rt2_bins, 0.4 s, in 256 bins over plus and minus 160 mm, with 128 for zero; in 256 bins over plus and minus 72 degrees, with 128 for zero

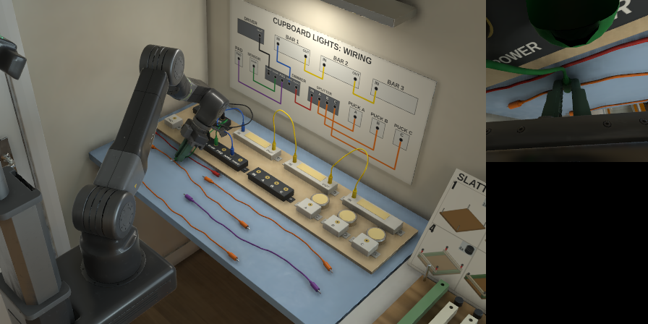R 541 292 16, -54 24 -81, -41 -91 0, 12. Camera -469 -955 1233, 57 54 -61, 69 -72 1

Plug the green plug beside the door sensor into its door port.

0 130 131 146 125 121 127 255
